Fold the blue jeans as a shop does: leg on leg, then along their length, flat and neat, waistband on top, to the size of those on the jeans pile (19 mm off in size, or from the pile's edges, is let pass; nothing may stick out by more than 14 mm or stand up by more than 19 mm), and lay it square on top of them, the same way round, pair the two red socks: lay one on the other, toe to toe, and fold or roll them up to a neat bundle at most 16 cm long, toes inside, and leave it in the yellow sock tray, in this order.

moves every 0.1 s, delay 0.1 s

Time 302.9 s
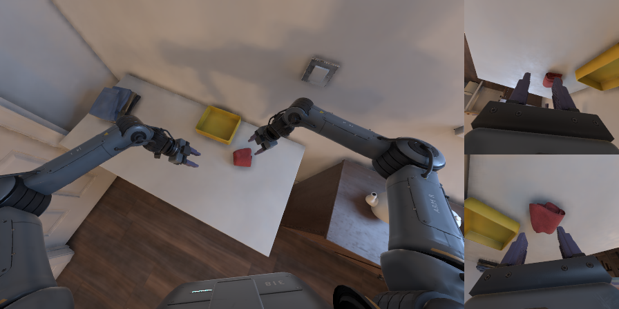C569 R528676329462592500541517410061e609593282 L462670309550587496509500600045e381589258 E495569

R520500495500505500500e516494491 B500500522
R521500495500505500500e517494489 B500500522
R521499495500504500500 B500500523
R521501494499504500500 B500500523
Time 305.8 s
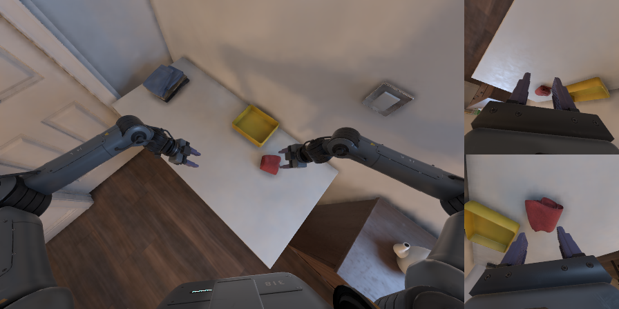C569 R559677312471594519500520402061e636588257 L462670309550587495509500600045e382589258 E495569

R487506492504512496500
R488508492504511496500
R490509493504511496500
R491509495503511496500
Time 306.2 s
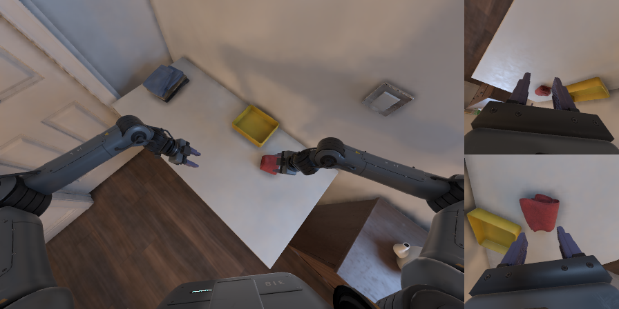C569 R553680309481594530484527405061e633592259 L462670309550587495509500600045e382589258 E495569

R492510496503511495500
R493511497504512495500
R495511498504512496500
R497511498503511496500
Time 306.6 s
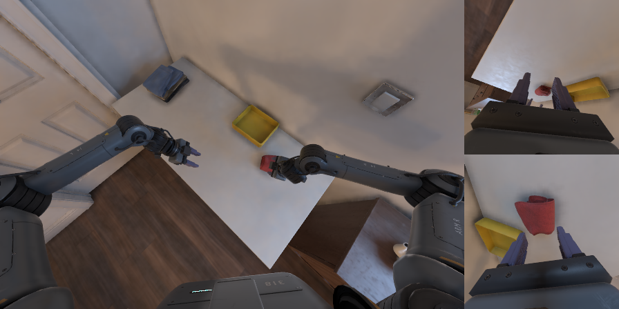C569 R550685307493593537469534411061e627598264 L462670309549587495509500600045e382589258 E495569

R498513499503510495500
R499516501503507497500e487510507
R500519502503502498500
R502521503
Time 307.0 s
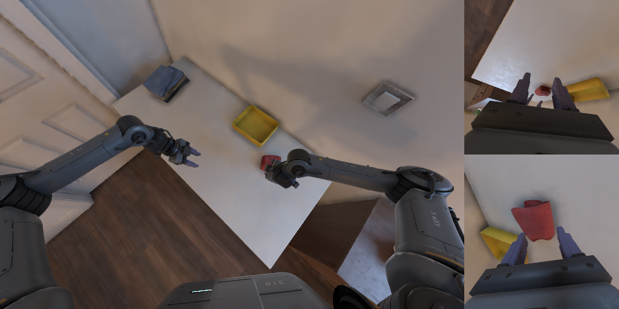C569 R549691307503591542460540417061e620604268 L462670309549587495509500600045e382589258 E495569

R501521502502500499500
R500517502
R501513501
R501510501
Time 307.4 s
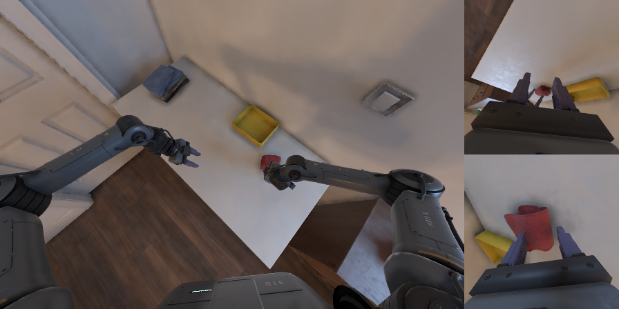C569 R550699308505590544461542418061e619607267 L462670309550587495509500600045e381589258 E495569

R500509501
R499508501
R500505501
R501502500
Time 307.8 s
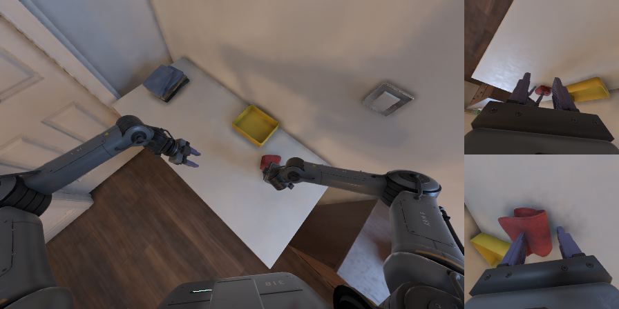C569 R550703309504590544461542418061e619608267 L462670309550587495509500600045e381589258 E495569

hold
hold
hold
R500500500500500501495
hold
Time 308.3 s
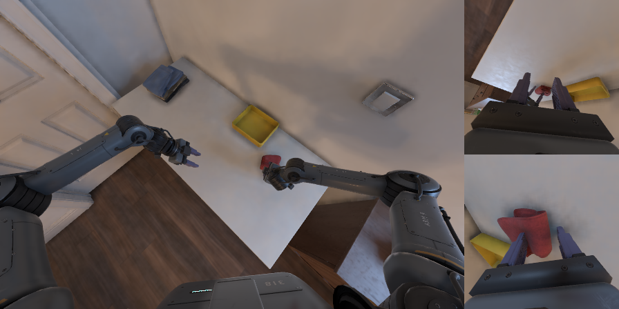C569 R550704309504590544461542418061e619608266 L462670309550587495509500600045e381589258 E495569

hold
hold
hold
hold
R500500501500500499495
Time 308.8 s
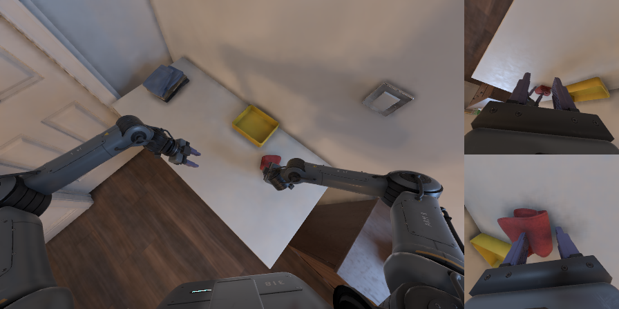C569 R550704309504590544461542418056e619608266 L462670309550587495509500600045e381589258 E495569

R500500502502500499500
R500500502504501499495
R501500502504501498500
R501500502505501498495
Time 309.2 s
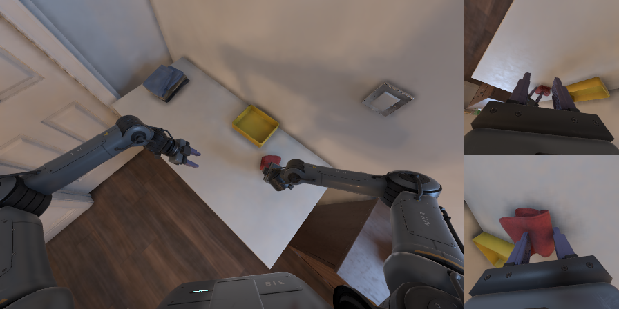C569 R550703309505588547461545420046e619608266 L462670309550587496509500600045e381589258 E495569

R501500503506501498500
R501500503506501497495
R501500503506501497500
R501500503507501498495
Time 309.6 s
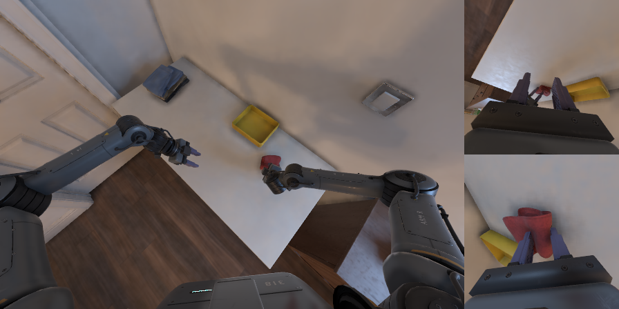C569 R550704310509584554462553424036e618608267 L462670309550587495509500600045e381589258 E495569

R501500503507501498500
R501499503507501497496
R501499503507501497500
R501499503507501497500
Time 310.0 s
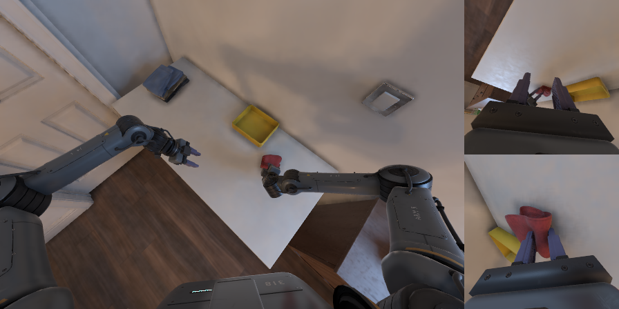C569 R551703312513577562463562431028e615607271 L462670309550587495509500600045e381589258 E495569

R502499502507501497500
R501499501505500498500
R500500501502500499500
hold
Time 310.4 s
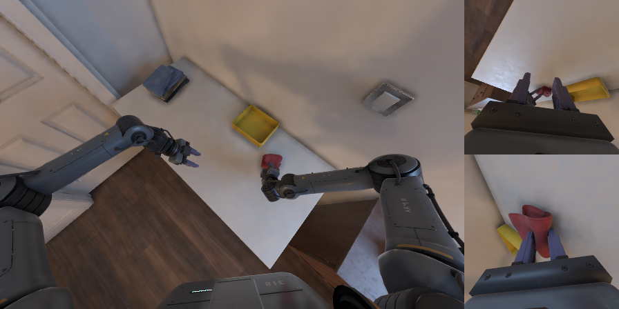C569 R551703312517570569465570438028e610604277 L462670309550587495509500600045e381589258 E495569

hold
hold
hold
hold
R501500500501500500496
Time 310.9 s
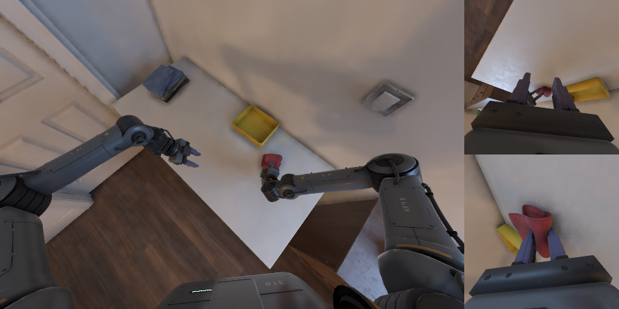C569 R551703313517570569465570438028e609604277 L462670309550587495509500600045e381589258 E495569

R501500500502500499500
R499501500503501499495
R499501500503501499500
R500501500503500499500
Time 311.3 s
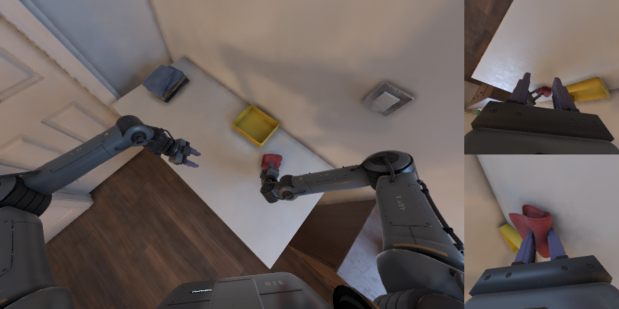C569 R551703312518568571465572440028e607604279 L462670309550587495509500600045e381589258 E495569

R500501501503500499500
R500501500503501499500
R500501499502501499495
hold
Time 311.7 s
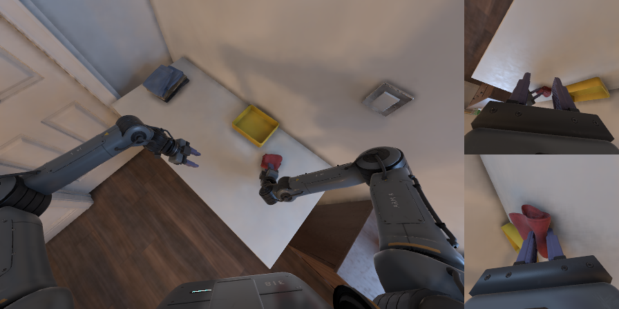C569 R551704313520564574466575444019e603603281 L462670309550587495509500600045e381589258 E495569

R500501500500500500495
hold
R500500500500500500495
R500500500
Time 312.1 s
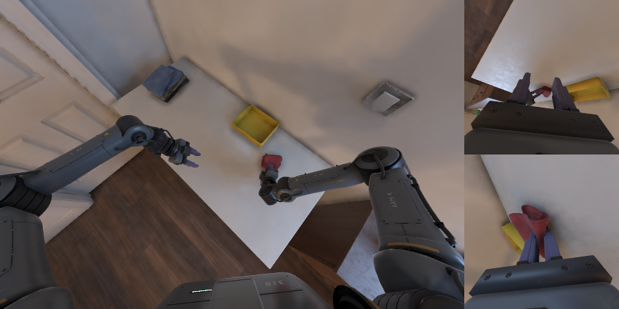C569 R551704313520564574466576444015e602604282 L462670309550587495509500600045e381589258 E495569

hold
hold
R500500500500500500495
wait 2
R500498500
R500495501
R501492502
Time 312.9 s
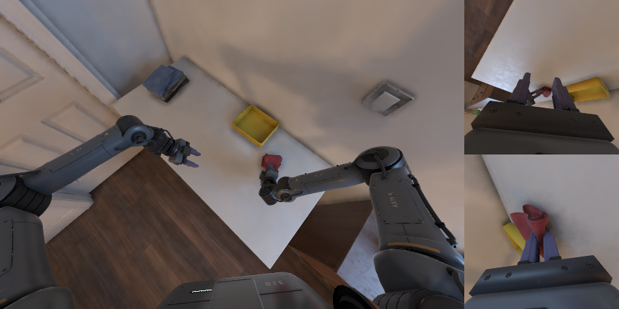C569 R551703313520564574466576444014e603603282 L462670309550587495509500600045e381589258 E495569

R501491502
R500490502
R500490503
R501489503
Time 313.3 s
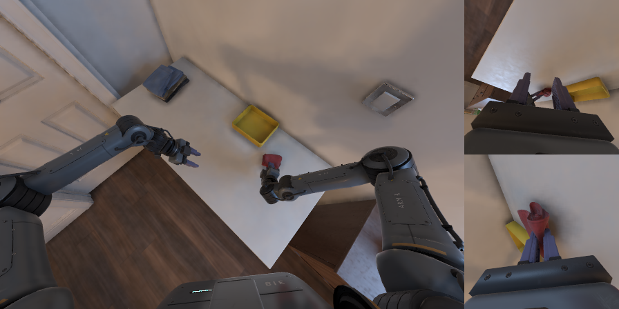C569 R552699313520564574466576444014e605602281 L462670309550587495509500600045e381589258 E495569

R501487503
R501487504
R501486504
R500485504
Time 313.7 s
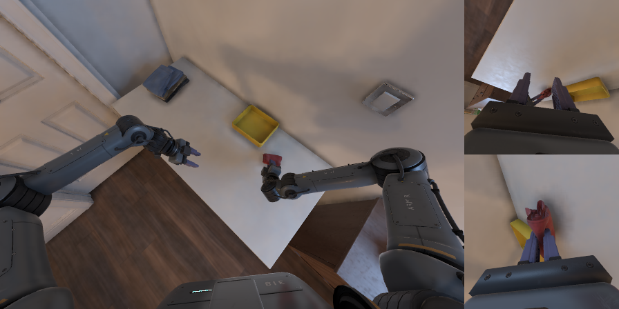C569 R552693315520564574466576444014e609600279 L462670309550587495509500600045e381589258 E495569

R500485504
R500491502
hold
hold
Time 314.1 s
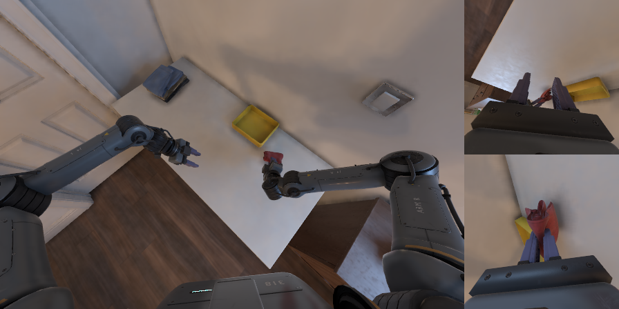C569 R552688316520564574466576444014e613599277 L462670309550587495509500600045e381589258 E495569

R500500501
hold
hold
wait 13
R499491501500499500500
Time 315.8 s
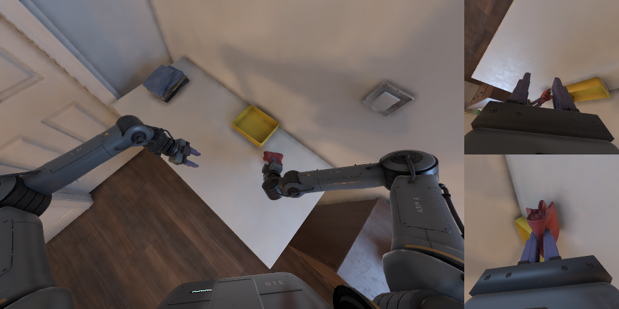C569 R552688316520564574466576444014e613598277 L462670309550587495509500600045e381589258 E495569

R499482503500498500500
R500480505500498500500
R500483506500498500500
R499484507500498500500
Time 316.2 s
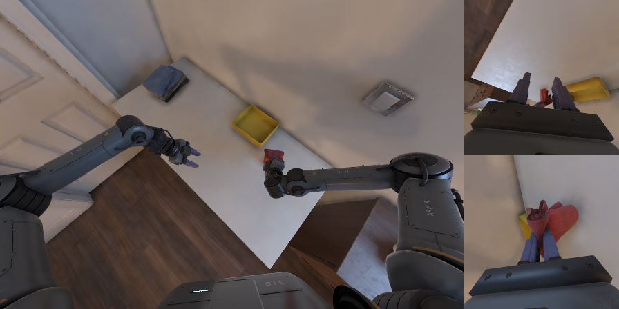C569 R552681318518564575467576443014e617597275 L462670309550587496509500600045e381589258 E495569

R498485509501497500500
R497486511500495500500
R496486515500493500500
R496489517499493500500
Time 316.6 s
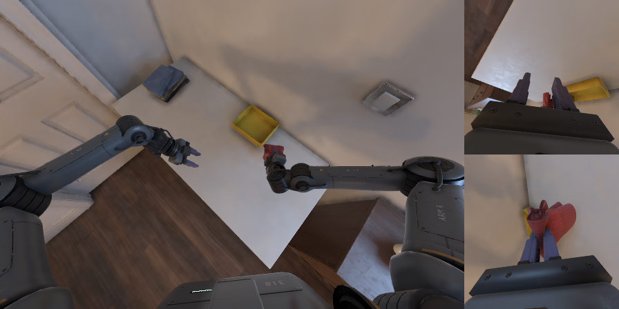C569 R551675322514564576471576441014e621595272 L462670309550587496509500600045e381589258 E495569

R494489521499492500500
R494492522499492500500
R493494524500492500500
R492497526500491500500
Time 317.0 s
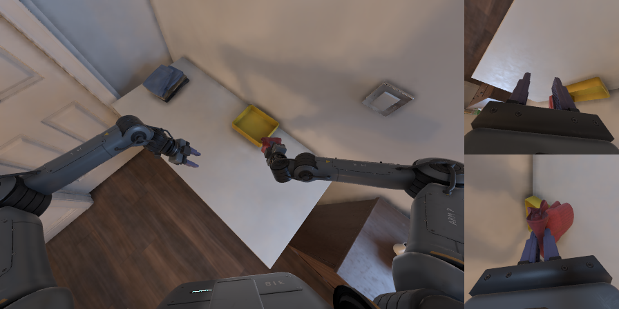C569 R548671332505565576478575437014e624594270 L462670309550587495509500600045e381589258 E495569

R491498527499490500500
R490500529499490500500e493493509
R489500531499490500500e492492511
R489499532499489499500e490494511
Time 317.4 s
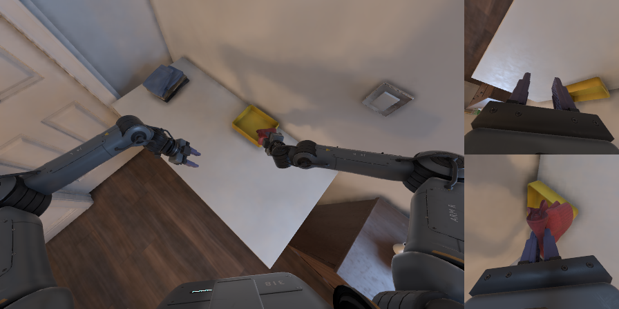C569 R544671344493566575488574434014e621591273 L462670309550587496509500600045e381589258 E495569

R489500532499489499500e490496510
R489500531500490500500e489497510
R489500529500490500500e488498510
R491500527499489499500e489498509
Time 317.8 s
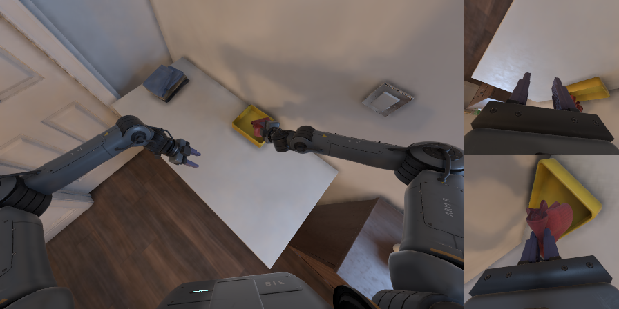C569 R539671358482567572499574432014e617589278 L462670309550587496509500600045e382589258 E495569

R492499524499489499500e489496509
R492501521499491500500
R493504519499493500500
R493506518499493499500
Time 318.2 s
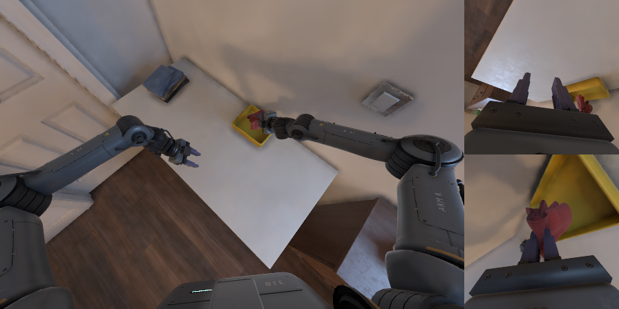C569 R535671369472568568510572432014e611588282 L462670309550587496509500600045e382589258 E495569

R494508518499493499500
R495510516500493499500
R496512513500493499500
R497513510499494499500
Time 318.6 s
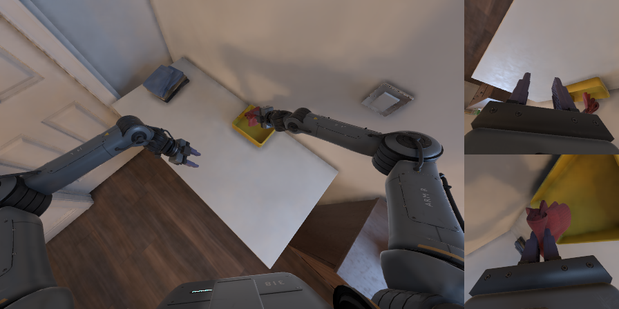C569 R533675377466569564519571433014e605590286 L462670309550587496509500600045e382589258 E495569

R498512507499494499500
R499512504500496499500
R500512502500498499500
R500512500
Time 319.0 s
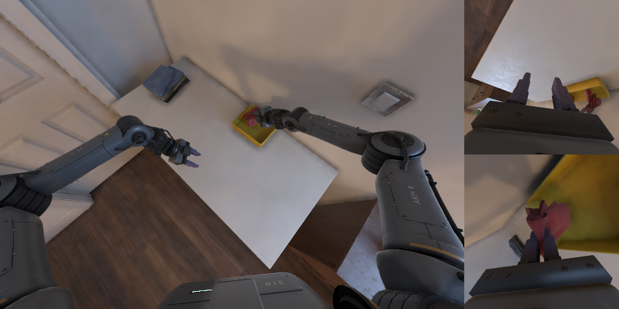C569 R532681380462570560525570433014e600592287 L462670309550587496509500600045e381589258 E495569

R500512501500499500500
R500513501
R500513500
R500508500
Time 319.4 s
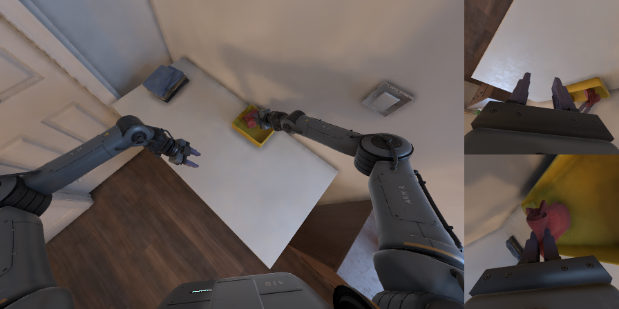C569 R532687380462570560526570434014e597596288 L462670309550587496509500600045e382589258 E495569

hold
hold
hold
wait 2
R500500500
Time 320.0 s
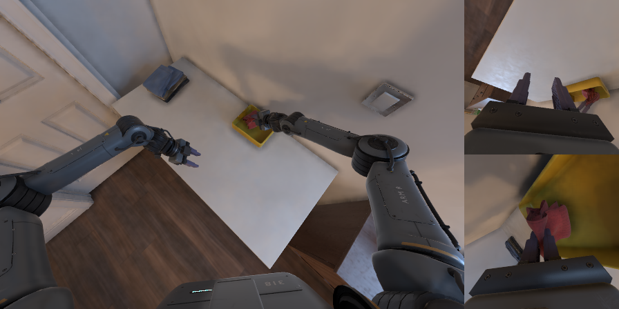C569 R532688380462570560525570434014e596597287 L462670309550587495509500600045e382589258 E495569

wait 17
R502500497
R504500494
R506501493e507496499
R505502493
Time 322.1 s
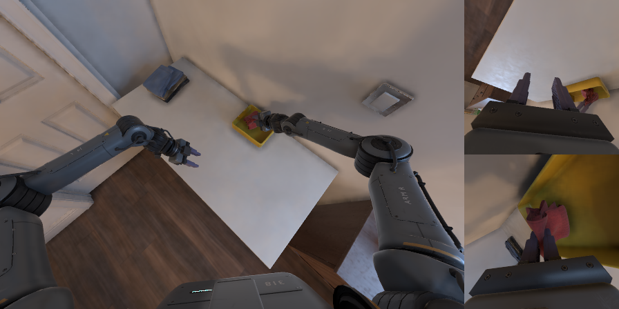C569 R533688378462570560525570434014e598597287 L462670309550587495509500600045e381589258 E495569

R505502493
R505504492
R506505492
R505505492
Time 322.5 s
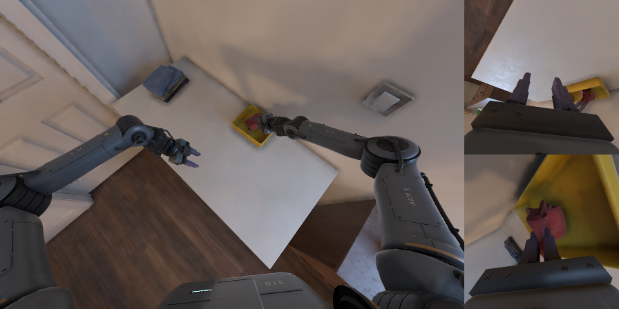C569 R535689375462570560525570434014e601596286 L462670309550587495509500600045e381589258 E495569

R505505493499499500500
R505505493498499499500
R505506493
R505507494498500499500
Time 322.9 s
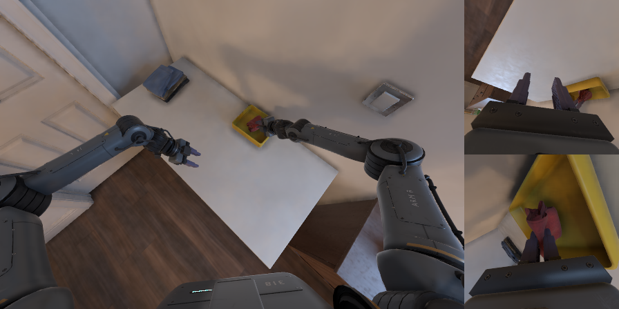C569 R538691372462572558526569433014e603596284 L462670309550587496509500600045e381589258 E495569

R505508493497500499500
R504508494497500498500
R504508494497499498500
R503508495497499498500
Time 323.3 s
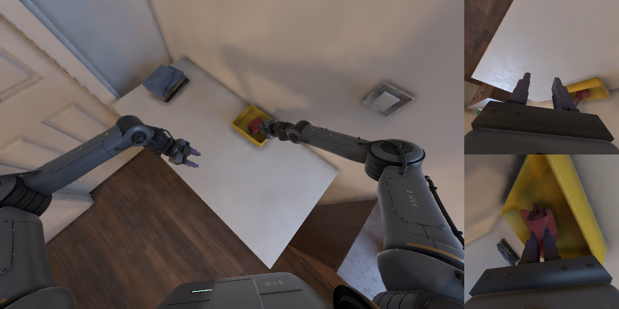C569 R539695369463575555528566430014e604597284 L462670309550587495509500600045e381589258 E495569

R503508496497500498500
R502507497496500498500
R502506497496499498500
R502506498497499498500
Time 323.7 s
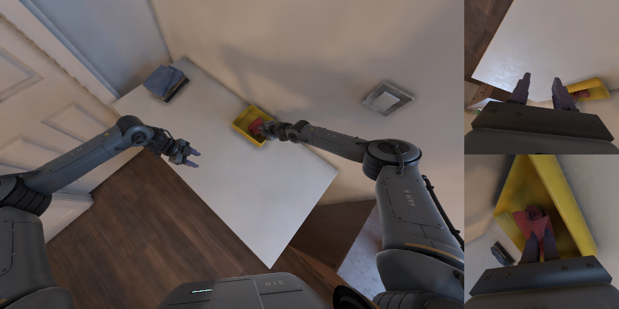C569 R541698367465578551530561427014e603597284 L462670309550587495509500600045e382589258 E495569

R501507498497500498500
R500506499497500499500
R500504500498500499500
hold
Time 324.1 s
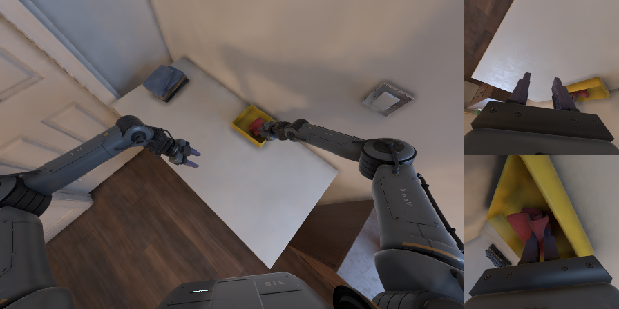C569 R541701367466581548532557425014e601598285 L462670309550587495509500600045e382589258 E495569

hold
hold
hold
R500500500498500499510
R500500500496499498515
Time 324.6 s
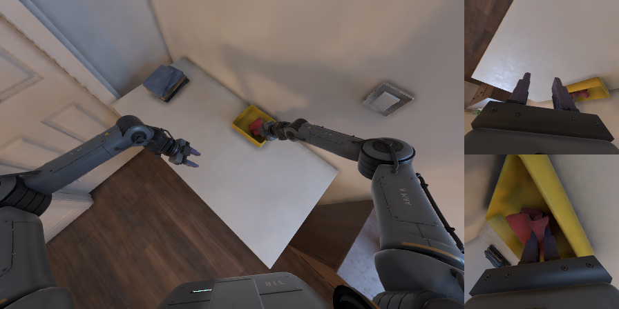C569 R541701366467582547532557424014e600598285 L462670309550587495509500600045e381589258 E495569

R500500500494499497500
R501501499492499495520
R500500498491499494500
R501499498490499493506
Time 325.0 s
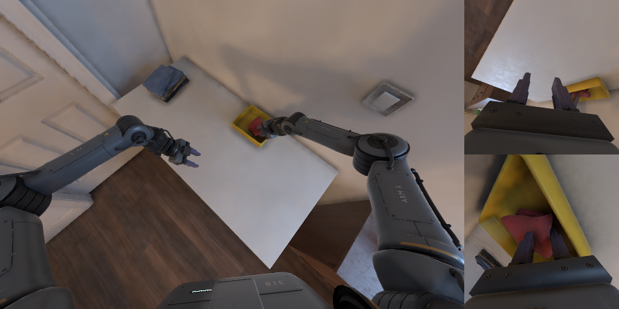C569 R541701366471588538536547419035e596596288 L462670309550587495509500600045e381589258 E495569

R501499498489499492500
R501498498489499492500
R501497497490499492500
R502496497491499493500
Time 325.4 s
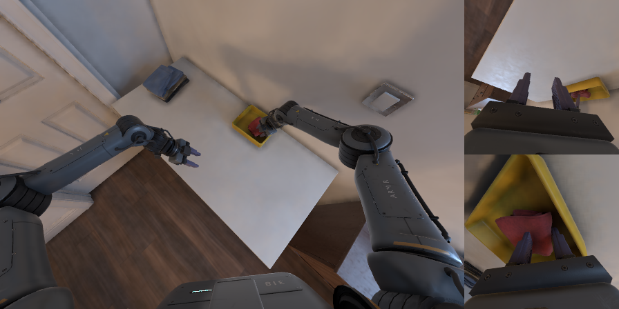C569 R542701365481595523542529414041e585594292 L462670309550587495509500600045e382589258 E495569

R501494498493500495500
R501491499495500497503
R501488499
R501485499499500499509
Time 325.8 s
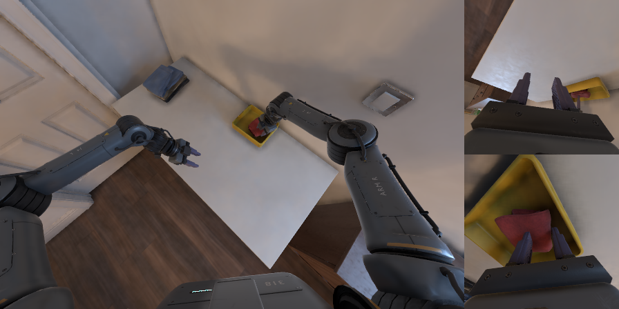C569 R542697364487598514544518412041e576591295 L462670309550587495509500600045e382589258 E495569

R501481500
R499478500500500500512e509482503 L500500500500500500510
R499474498500501501500
R498471495500502502512 L500500500500500500520
